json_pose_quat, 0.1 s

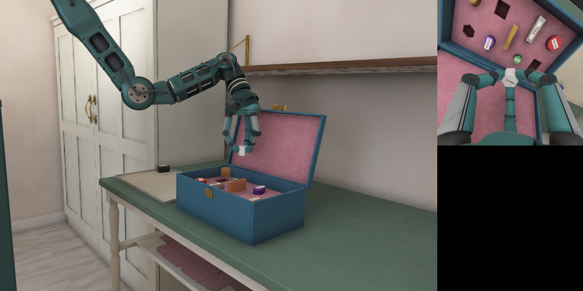R 505 -242 185, 2 -5 -100, -6 100 -5, 23, tips 0 -20 152, 17 10 152, -16 9 152. Base. Camera -91 -983 349, 56 81 -17, 83 -56 2
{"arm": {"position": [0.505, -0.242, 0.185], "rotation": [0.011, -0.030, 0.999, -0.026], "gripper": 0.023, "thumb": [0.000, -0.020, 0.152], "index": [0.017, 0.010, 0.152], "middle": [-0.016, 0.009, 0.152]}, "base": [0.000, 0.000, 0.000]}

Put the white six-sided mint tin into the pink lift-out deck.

{"arm": {"position": [0.505, -0.295, 0.169], "rotation": [0.016, -0.039, 0.999, -0.031], "gripper": 0.008, "thumb": [0.000, -0.013, 0.149], "index": [0.008, 0.004, 0.147], "middle": [-0.006, 0.003, 0.147]}}
